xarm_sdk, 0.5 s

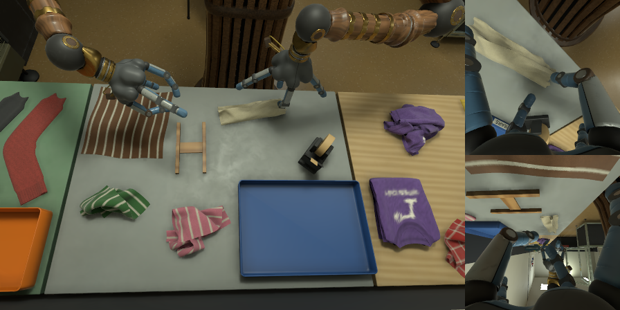R 443 -267 139, 0 77 -64, -71 45 54, 27, tips 0 -24 179, 139 0 161, 0 22 179, -140 0 160. L 373 93 98, 0 -3 -100, -100 4 0, 53, tips 0 36 179, 146 0 158, 0 -36 179, -146 0 158. Base. Camera 890 -125 800, -37 7 -93, 1 100 7
right.set_servo_cartesian([443.3, -267.4, 138.9, 139.7, 33.2, -147.4])
right.set_gripper_position(118)
right.move_thumb(0.0, -24.4, 178.8)
right.move_index(139.1, 0.0, 161.0)
right.move_middle(-0.2, 22.3, 179.0)
right.move_ring(-140.2, 0.2, 160.4)
left.set_servo_cartesian([373.5, 93.1, 98.0, 179.8, -1.6, -92.2])
left.set_gripper_position(230)
left.move_thumb(0.0, 36.4, 179.0)
left.move_index(145.7, 0.0, 157.6)
left.move_middle(-0.2, -36.2, 178.9)
left.move_ring(-145.9, -0.1, 157.5)
base.move(0.0, 0.0, 0.0)

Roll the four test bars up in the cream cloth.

right.set_servo_cartesian([443.2, -267.4, 139.0, 139.7, 33.2, -147.4])
right.set_gripper_position(119)
right.move_thumb(0.0, -24.8, 179.1)
right.move_index(139.8, 0.0, 160.4)
right.move_middle(-0.1, 21.7, 178.9)
right.move_ring(-140.3, -0.6, 160.5)
left.set_servo_cartesian([392.0, 40.2, 88.7, 180.3, 0.1, -84.1])
left.set_gripper_position(232)
left.move_thumb(0.0, 36.6, 179.0)
left.move_index(145.6, 0.0, 157.7)
left.move_middle(-0.2, -36.4, 178.9)
left.move_ring(-145.8, -0.1, 157.6)
